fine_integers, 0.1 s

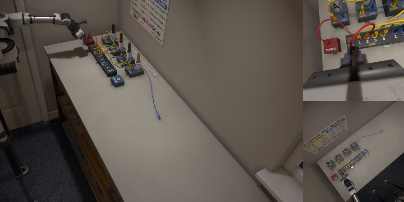R 780 348 953, 59 3 -80, 5 -100 0, 11. Base. Camera 228 -1294 2047, 42 59 -69, 86 -49 10
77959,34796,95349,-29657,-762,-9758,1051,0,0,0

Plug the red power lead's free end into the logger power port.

81348,36135,94139,-29439,-210,-10791,44,2,0,0
